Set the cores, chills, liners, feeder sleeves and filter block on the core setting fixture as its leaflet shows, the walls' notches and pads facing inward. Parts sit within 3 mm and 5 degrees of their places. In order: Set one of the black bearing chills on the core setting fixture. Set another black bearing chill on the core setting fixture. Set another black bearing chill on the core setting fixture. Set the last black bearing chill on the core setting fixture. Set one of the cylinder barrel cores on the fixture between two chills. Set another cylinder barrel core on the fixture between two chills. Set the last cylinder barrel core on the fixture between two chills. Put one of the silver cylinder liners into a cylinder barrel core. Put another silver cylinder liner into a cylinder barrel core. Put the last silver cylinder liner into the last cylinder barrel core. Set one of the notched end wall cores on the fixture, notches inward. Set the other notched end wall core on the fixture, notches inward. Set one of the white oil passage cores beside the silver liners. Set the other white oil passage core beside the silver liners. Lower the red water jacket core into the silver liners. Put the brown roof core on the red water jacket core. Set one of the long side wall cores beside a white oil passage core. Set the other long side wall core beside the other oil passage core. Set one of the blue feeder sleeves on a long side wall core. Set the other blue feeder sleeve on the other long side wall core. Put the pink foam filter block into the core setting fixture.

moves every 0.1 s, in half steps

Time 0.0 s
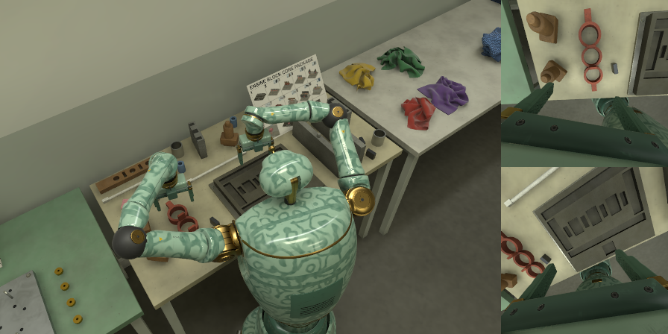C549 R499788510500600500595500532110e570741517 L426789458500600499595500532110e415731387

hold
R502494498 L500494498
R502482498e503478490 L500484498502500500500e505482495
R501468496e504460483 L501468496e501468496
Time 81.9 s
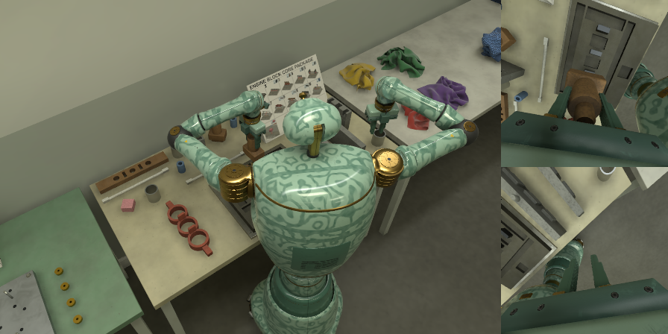C549 R618778534498600501600502509025e675741491 L498789529500600500560500420048e431752506

L554582499500508500500
L536590498
L520588498500502500500e521584491
L510580499e514580482
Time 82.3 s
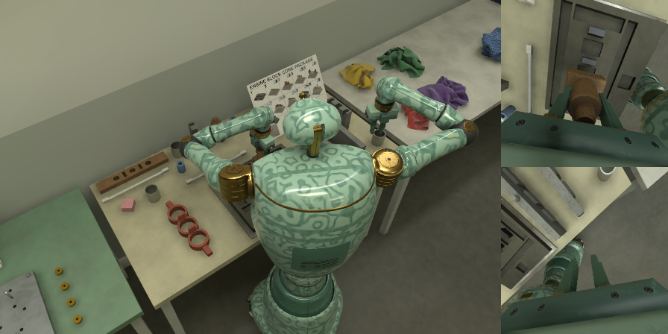C549 R618778534498600501600502510025e675741491 L505805529499600500557501418048e438767508

L504562498e508558481
L502544498e502538484
L500524498e501522490
L500508498e500510496
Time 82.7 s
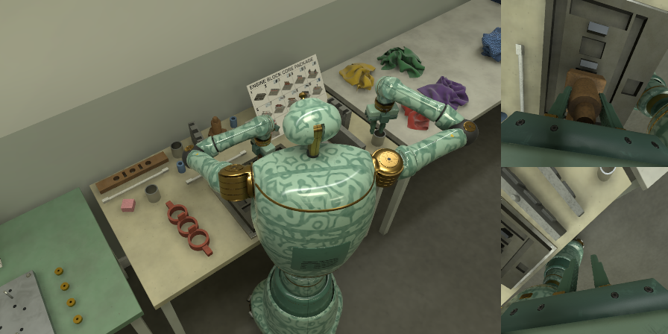C549 R618778534498600501600502510025e675741491 L506816529500600500557501418048e440777505

L500500498e498500498
Le498498500
hold
hold
hold
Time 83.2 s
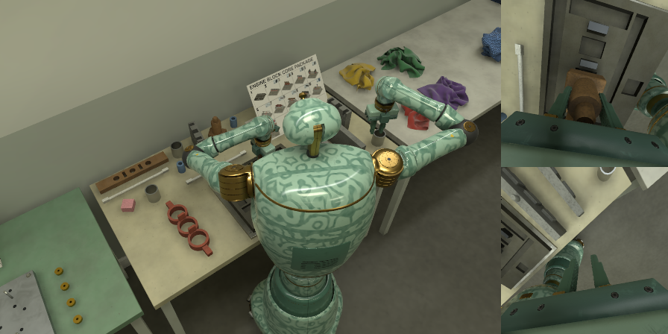C549 R618778534498600501600502509025e675741491 L506817529500600500557501418048e440778505

hold
L500496500
hold
L500496500
L500496500
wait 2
L502498500500502498500
L502502500
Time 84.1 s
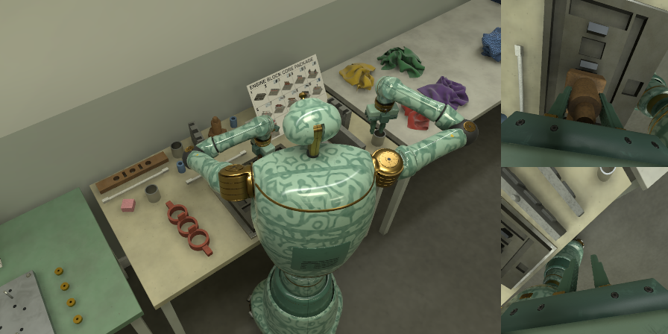C549 R618778534498600501600502509025e675741491 L506817530500600500557500418048e440778504

L502512500
L500520500
L500520498
L500516498
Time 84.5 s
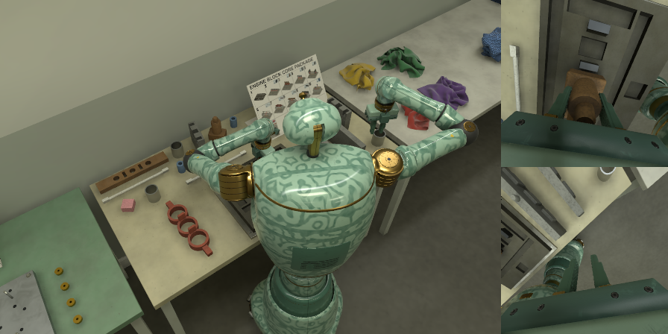C549 R618778534498600501600502510025e675741491 L506822530500600500557500418048e440781503

L500518498
L500518498
L500510500
hold
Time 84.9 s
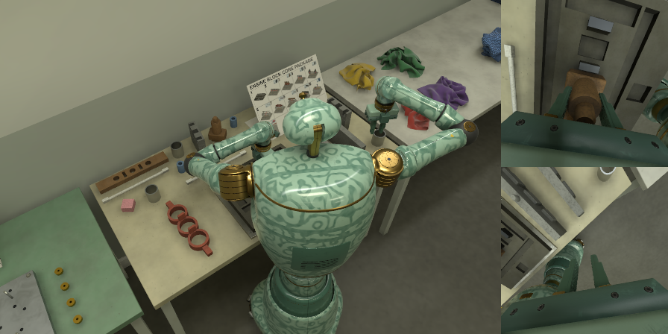C549 R618778534498600501600502509025e675741491 L506825530500600500557500418048e441784501

hold
L500500498500500500514
L500500498500500500508
L500498498
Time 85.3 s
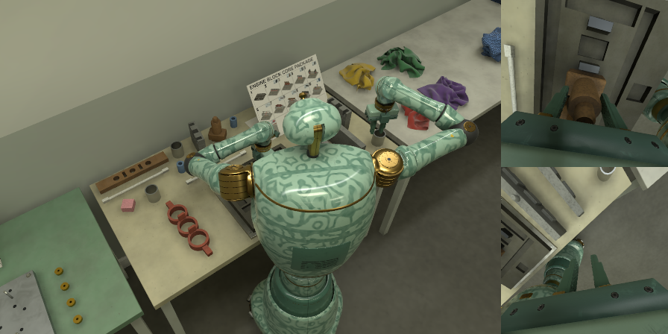C549 R618778534498600501600502509025e675741491 L506825530500600500557500418056e441784501

L500480500
L500460500
L496438502500498500500
L491422511502494500532
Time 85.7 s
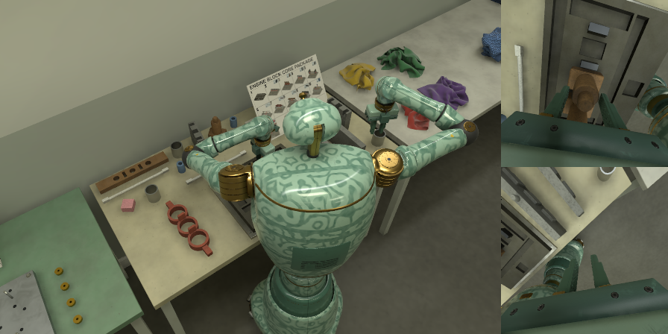C549 R618778534498600501600502509025e675741491 L506815530500600501558500418056e440778505

L476420533504484501500e484436518
L458428554506472503500e483444510
L444446571508462503500
L438462582510458501500
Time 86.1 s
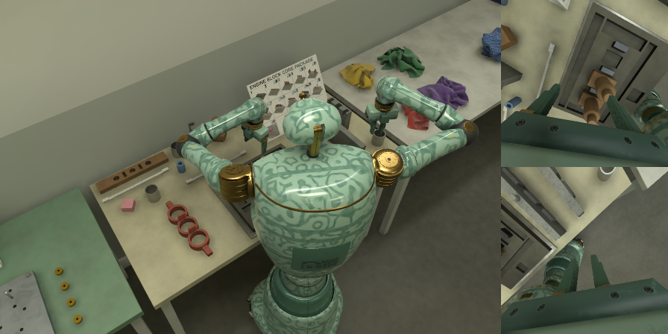C549 R618778534498600501600502510025e675741491 L496802543498600506574505433088e436765507

L434476587512456501500
L432484587512454501500
L432492589514454500500e500506498
L431500591516454500500e506514501
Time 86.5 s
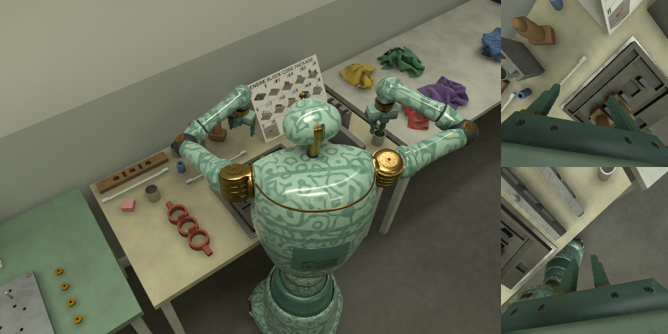C549 R618778534498600501600502509025e675741491 L482799562495599513592509463088e434763506

L430506589516454498500e510516503
L432508589516454496500e515514506
L432514589516456496500e520514512
L432518589518456496500e524514515
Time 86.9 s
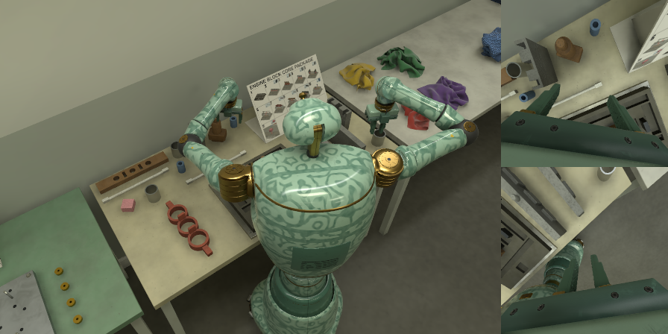C549 R618778534498600501600502509025e675741491 L467801582493598521600508497088e437765508

L432522589518456496500
L434526585518458496500
L441532576518462496500
L452534564516468496500
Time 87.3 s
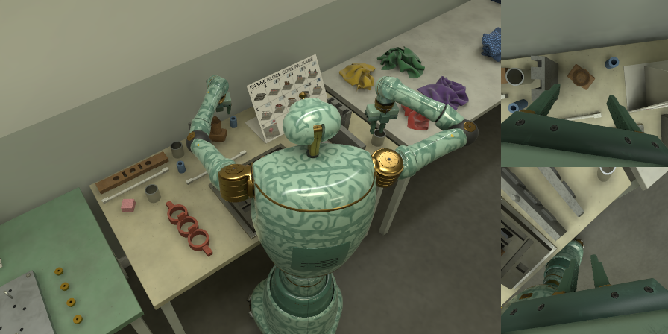C549 R618778534498600501600502509025e675741491 L454807599490595528596503527088e445766513

L467534546512478497500
L479532527508488499500
L490522513506494501500
L497510504
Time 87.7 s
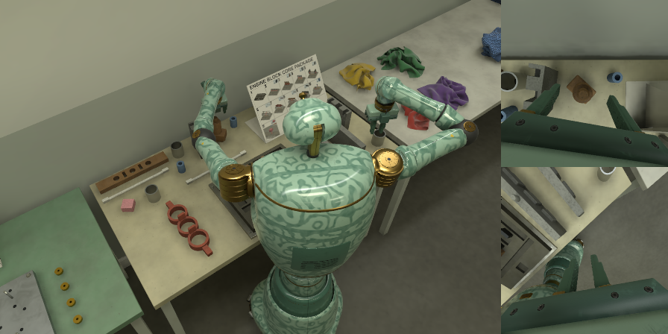C549 R618778534498600501600502510025e675741491 L450812605488594531593500536088e450766516

L500502500502500500500
L500500500
hold
hold
hold
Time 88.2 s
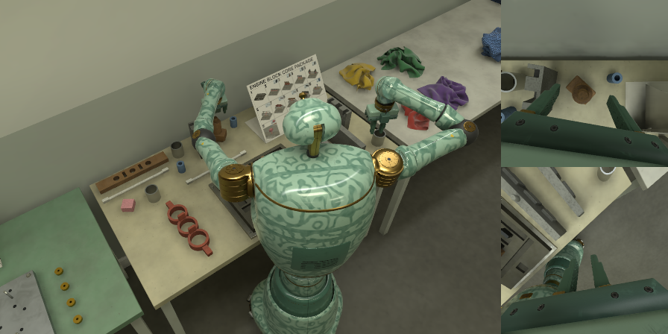C549 R618778534498600501600502509025e675741491 L450813605488594532593499536088e450766515

hold
L500516498
L502532498
L502548498
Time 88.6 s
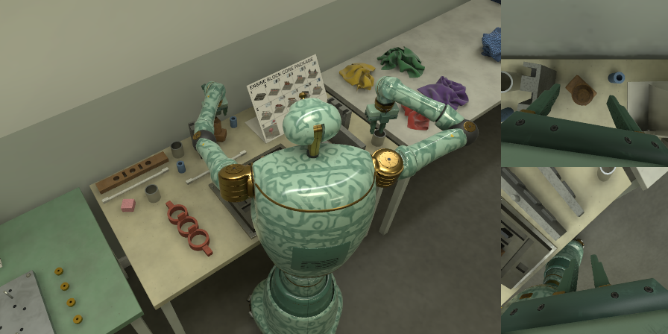C549 R618778534498600501600502509025e675741491 L450816605488594532593499536088e450768515

L500554498
L500556498
L502550500
L500540500
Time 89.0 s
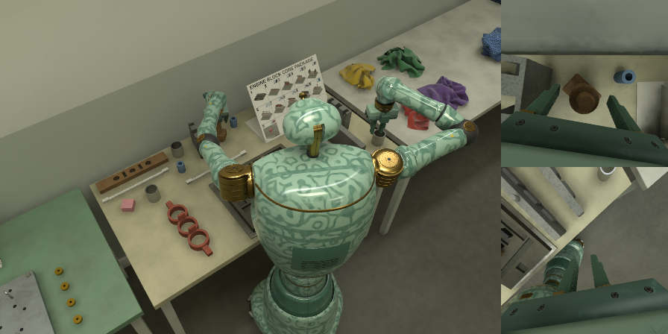C549 R618778534498600501600502509025e675741491 L450829605488594532593499536088e453772515

L500528500
L500514498
hold
hold
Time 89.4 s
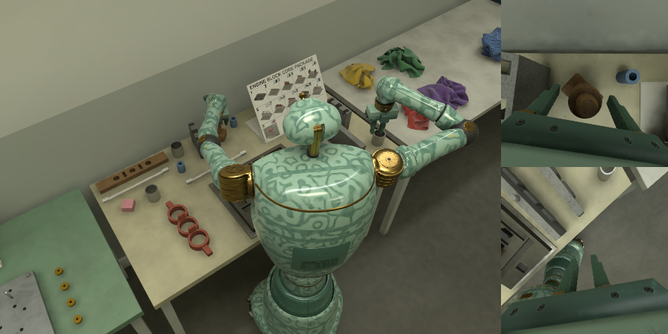C549 R618778534498600501600502509025e675741491 L450832605488594532593499536088e454773515

L500498500500500502460
L500500500500500502460
L500500500500500500460
hold
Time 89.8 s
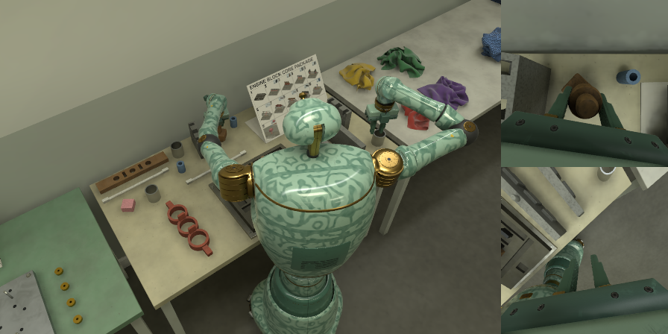C549 R618778534498600501600502510025e675741491 L450832605488594532593500536047e454773515

hold
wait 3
L502480498
L505462495
L520446483502506500500
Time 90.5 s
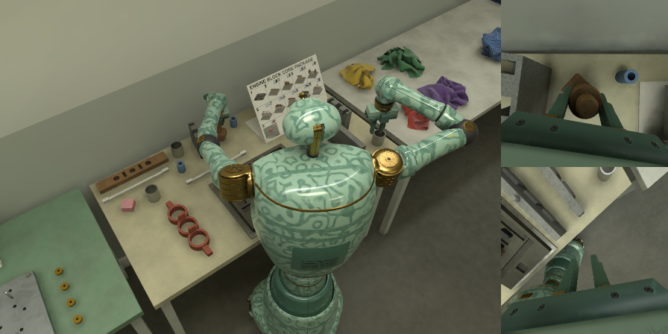C549 R617778534498600501600502509025e675741491 L450829604488594531593500536047e453773515

L542442467502514500500
L558446450500520500500e450506470
L571454441500522500500e456506469
L578462434500524500500e464508472
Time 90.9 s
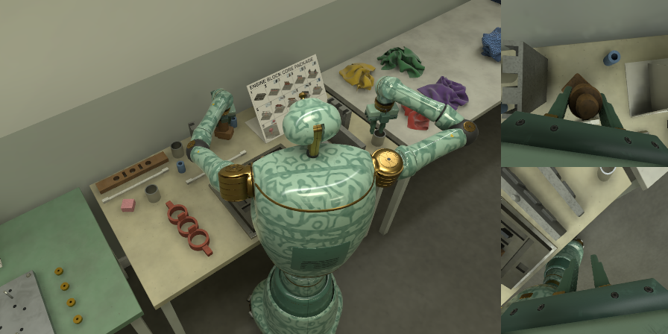C549 R618778534498600501600502509025e675741491 L462819595492594533597500524047e443775508

L578466434500524500500e473506477
L580470432500526500500e480504482
L582472431500526498500e484502488
L582476431500526498500e491500493
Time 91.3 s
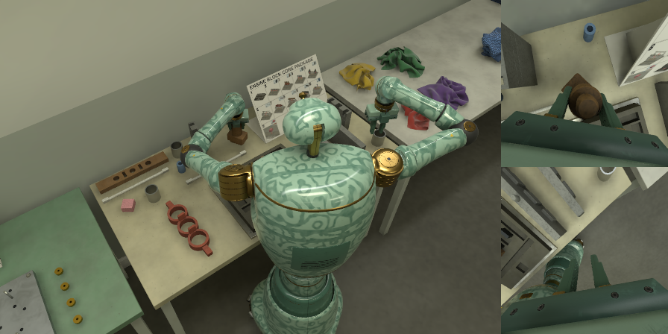C549 R618778534498600501600502509025e675741491 L479813580498594534600500505047e438776504

L582480431500526500500
L582480431500526500500
L582482429500526500500
L582486429500528500500
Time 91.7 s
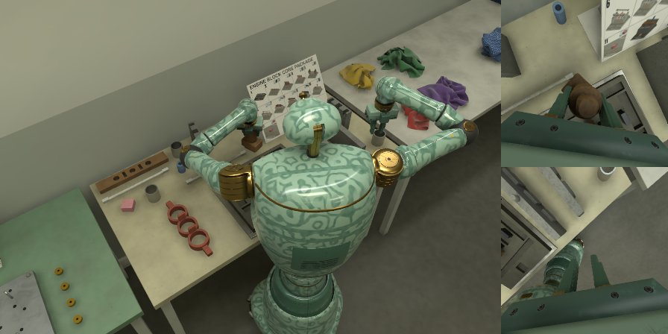C549 R618778534498600501600502509025e675741491 L496810566504594534599500487047e438776504

L584490429500528500500
L582494431500526500500
L582498431500526500500
L573506437500524498500
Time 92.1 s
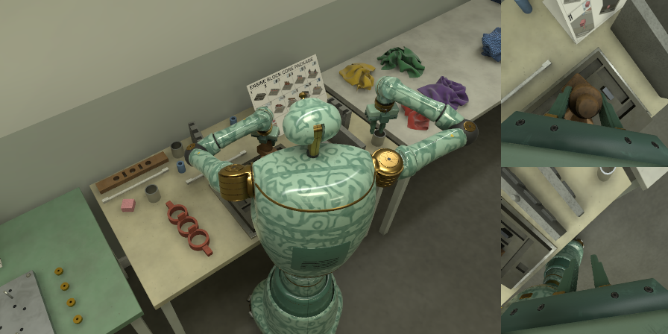C549 R618778534498600501600502509025e675741491 L511810553509594532595501470047e443777507

L560516446500520498500
L542522463500514500500
L523524477e518526496
L511514489500504500500
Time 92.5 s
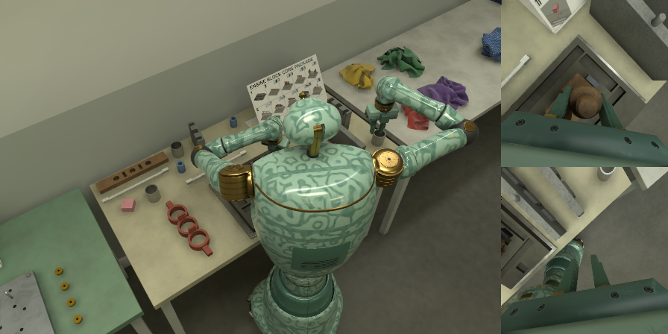C549 R618778534498600501600502510025e675741491 L523815542514594531591501458047e448782507

L503504496
L502498498
hold
hold
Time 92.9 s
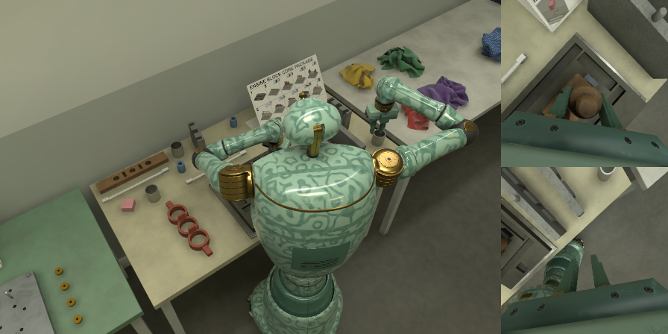C549 R618778534498600501600502510025e675741491 L524816542514594531590500457047e448783507

hold
L498498498
L498504500500498500500
L500514500
L500520498
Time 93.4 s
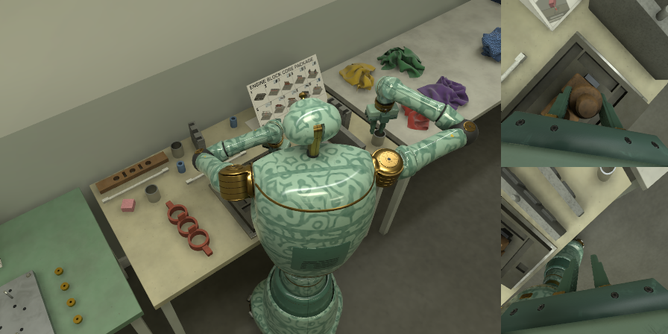C549 R618778534498600501600502509025e675741491 L524819542514594530590500457047e448784506

L500520496
L500518498
L500518498
L500518498
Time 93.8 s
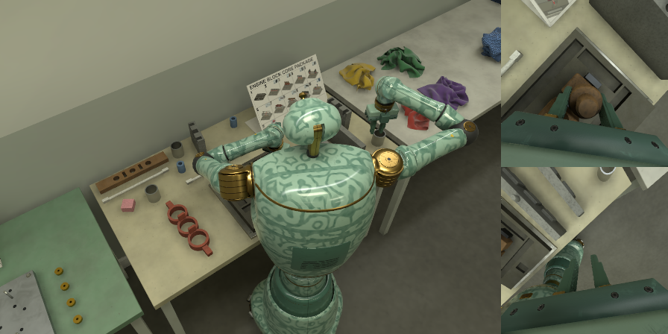C549 R618778534498600501600502509025e675741491 L524823542514594531591501458047e448787504

L500510498
L500500498
hold
hold
L500504498498500500514
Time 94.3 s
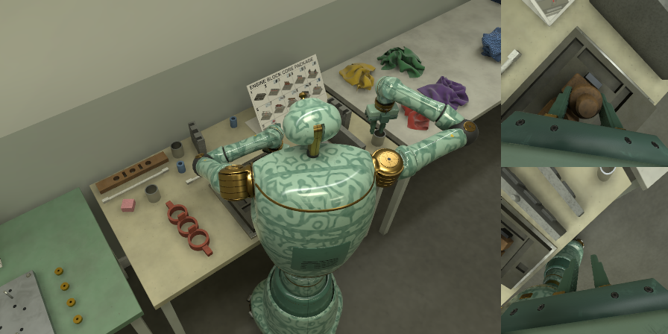C549 R618778534498600501600502509025e675741491 L523825542514594531591500458047e448788504

L500504498498500500508
hold
hold
L500486500
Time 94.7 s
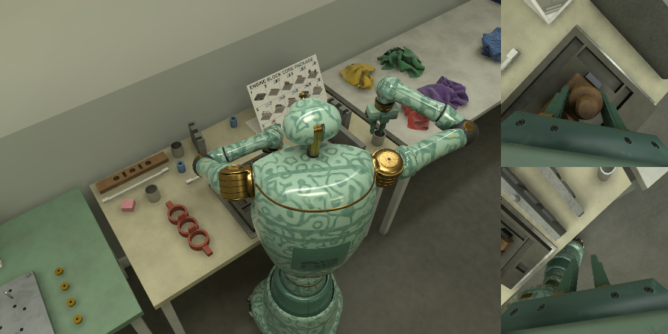C549 R618778534498600501600502509025e675741491 L523825542514594530591500458055e448788503

L500464500
L494442499
L481426496
L459422491498500502540
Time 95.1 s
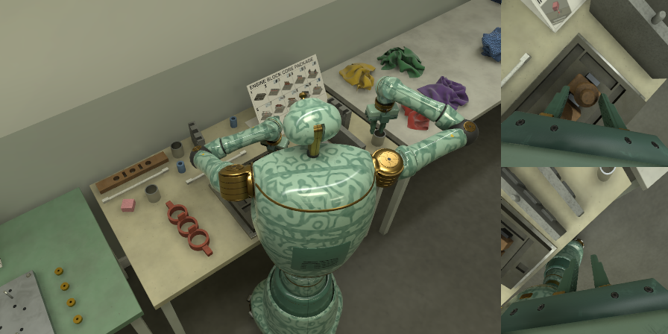C549 R618778534498600501600502509025e675741491 L521812542514594530590500457055e446781507

L432428486494500503540
L411442481492500503534e428450471
L399458478492500503500e421464449
L390474477493500505500e421470435
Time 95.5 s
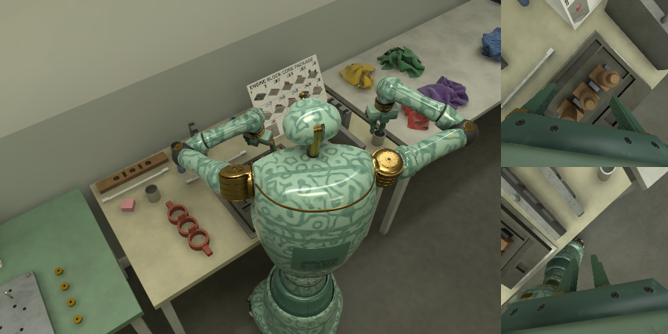C549 R618778534498600501600502510025e675741491 L501801538512596526590500457098e432770502

L388486478493500505500e422474423
L386496476491500505500e427478414
L384502476490500503500e436482407
L386506476492500503500
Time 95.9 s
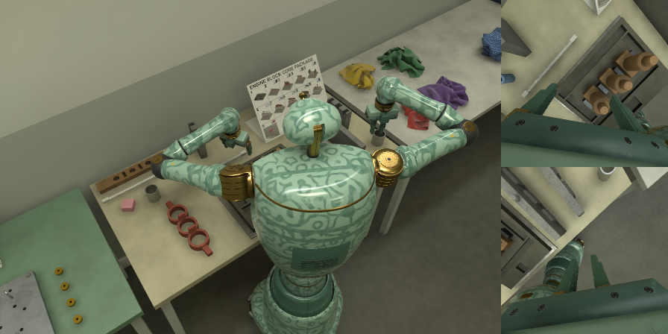C549 R618778534498600501600502509025e675741491 L481800533510597521590500457098e416766484

L386510476493500505500
L386514476491500505500
L388518478493498505500
L390522477493498505500
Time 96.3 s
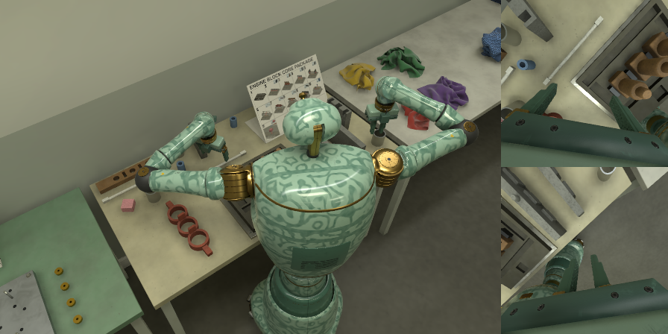C549 R618778534498600501600502510025e675741491 L454803528508599515590500457098e408759464

L390524475493500505500
L390524477493500505500
L392526477492500503500
L392530477492500503500
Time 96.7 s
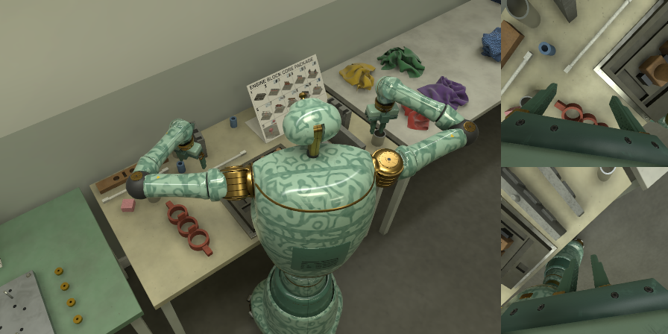C549 R618778534498600501600502509025e675741491 L430809523506599509590499457098e405750450

L392532477495500505500
L392534477495500505500
L394536477495500505500
L397540479495500505500
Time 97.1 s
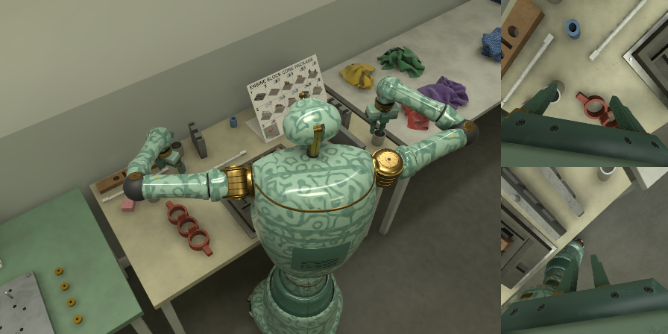C549 R618778534498600501600502509025e675741491 L407817519503600505590499457098e405746445

L399546478493500505500
L407548481493500505500
L417550484
L436548486497500504500
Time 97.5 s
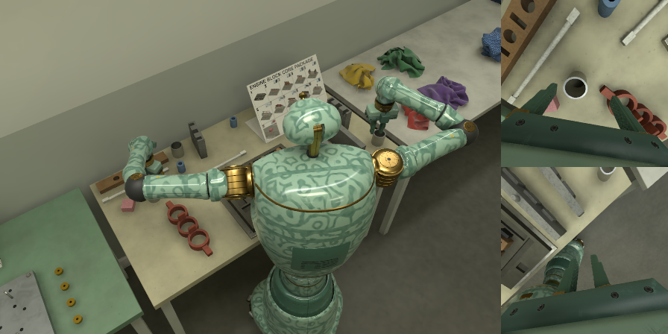C549 R618778534498600501600502510025e675741491 L389826515502600501590499457098e405749448

L459544491
L479532497
L494516499
hold
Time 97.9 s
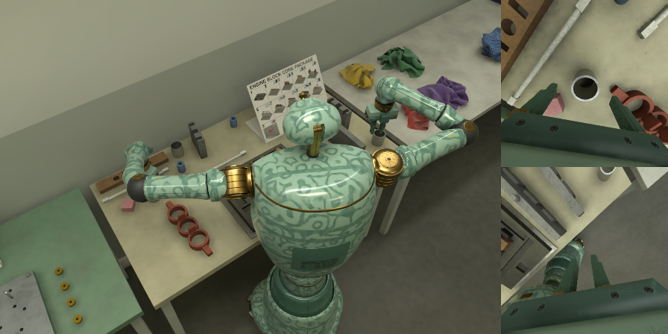C549 R618778534498600501600502509025e675741491 L383833514500600500590500457098e405753450

hold
hold
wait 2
L500498502
hold
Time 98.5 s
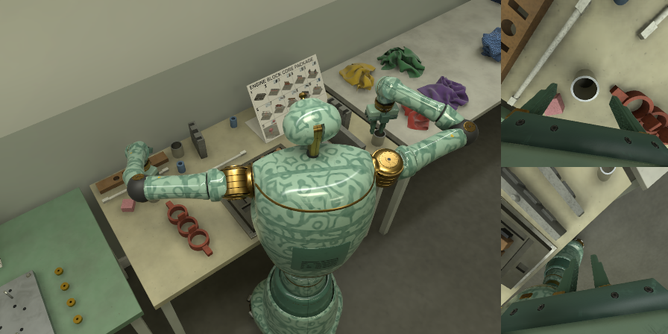C549 R618778534498600501600502509025e675741491 L384833514500600500590500457098e405753450

hold
hold
L502514500
L502530502498500498500
L502540500
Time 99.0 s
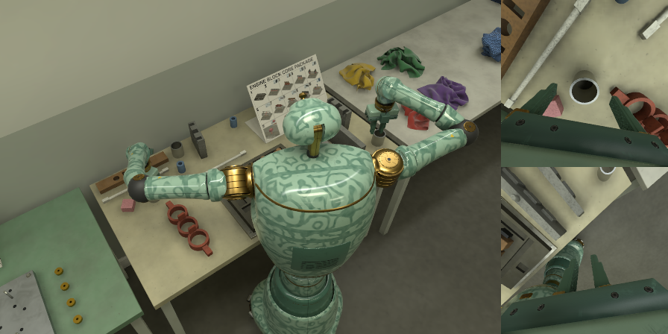C549 R618778534498600501600502510025e675741491 L384836515501600499590499457098e406755451

L500542500
L500536500
L502528500
L500514498
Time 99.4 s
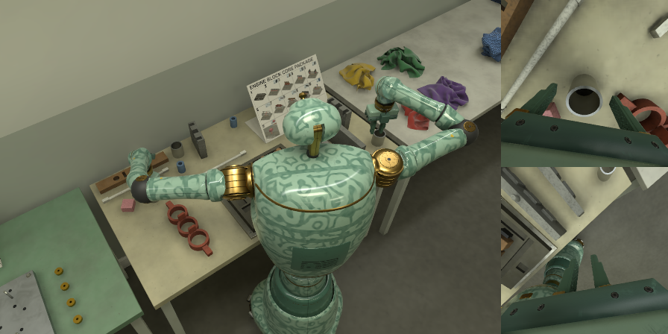C549 R618778534498600501600502510025e675741491 L384844515501600499590498457098e406759453

hold
hold
L500498500502500500460
L500498500500498500460
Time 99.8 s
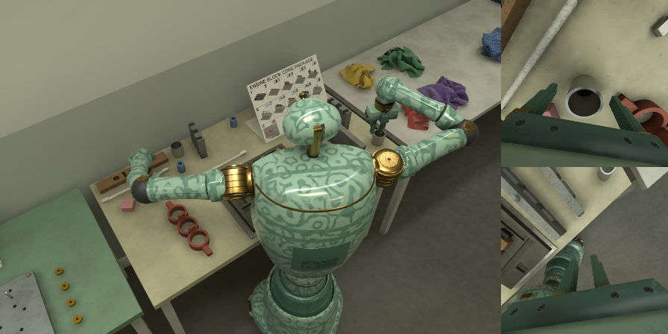C549 R618778534498600501600502509025e675741491 L384845514501600499590499457092e406759453

L500500500500498500460
L500500502500500500484
L500500500
hold
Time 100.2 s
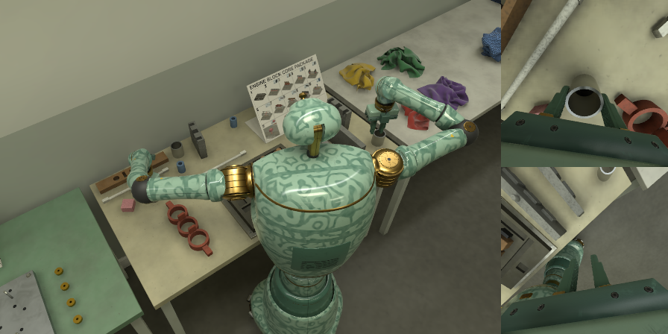C549 R618778534498600501600502509025e675741491 L384845515501600499591499458056e406760453

hold
hold
L500482500
L504462501
L521444505500504500500
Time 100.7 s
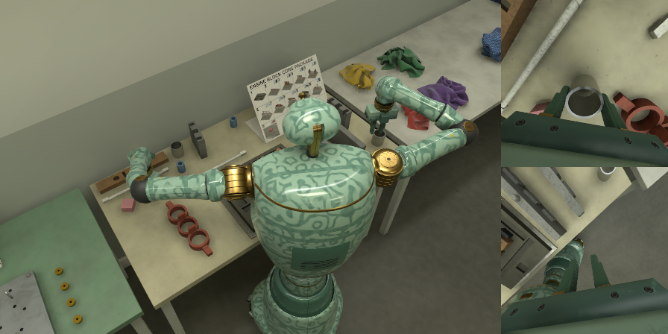C549 R617778534498600501600501509025e675741491 L384841515501600499591499457056e406758452

L543436509500506500500
L566434512500508500500
L581436516500510500500
L589442517500512498500
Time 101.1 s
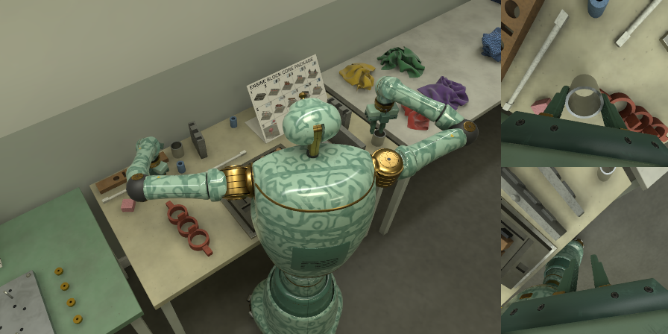C549 R618778534498600501600502509025e675741491 L394830517500600499588499453056e405751449

L593446519500512498500
L593450519500512498500
L597454520500512500500
L599456518500512500500
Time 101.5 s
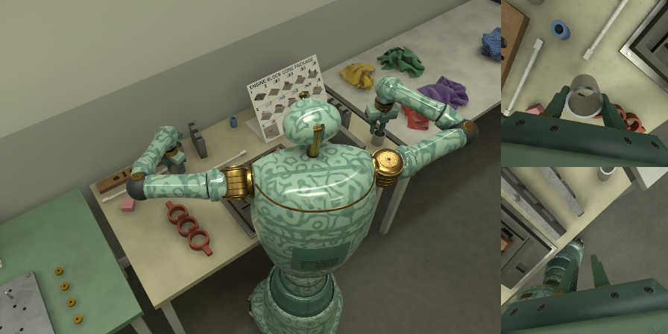C549 R617778534498600501600501509025e675741491 L417818521500600499583499444056e405752451

L599458518500512498500
L599458518500512498500
L601460518500512498500e511526555
L603462515500512500500e514522561
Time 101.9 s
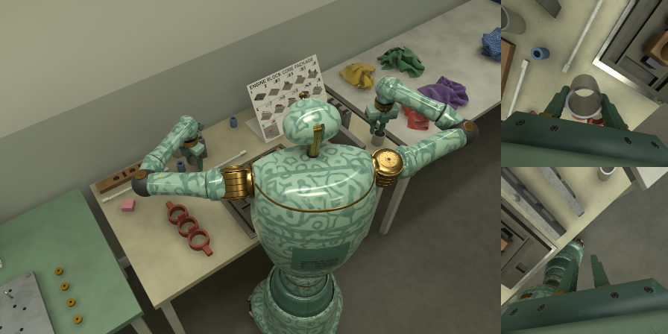C549 R617778534498600501600501509025e675741491 L437809525500600499578499437056e407757460

L602464513500512500500e519520568
L602466513500512498500
L602468511500512498500
L602470510500512500500
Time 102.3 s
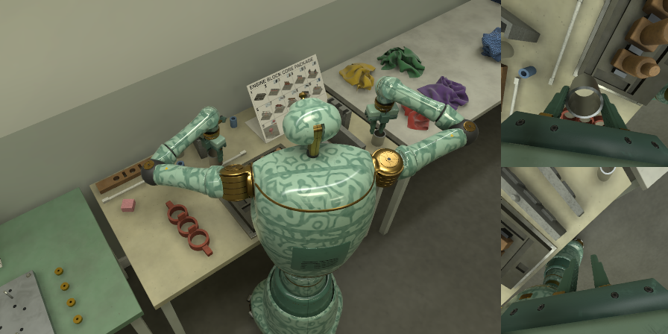C549 R618778534498600501600501509025e675741491 L459802527500600499572499431056e411761475

L604470509500512500500
L604472507500512498500
L603474505500514498500
L603478505500514500500
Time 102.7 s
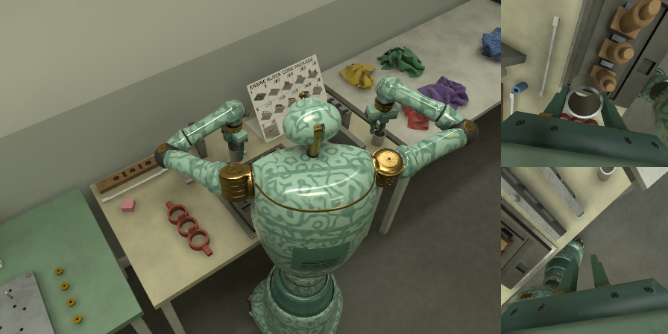C549 R618778534498600501600501509025e675741491 L481797529500600499565499424056e421759493

L603482503500512500500e566492578
L593488503500510498500
L583498502500510498500
L559510501502508498500
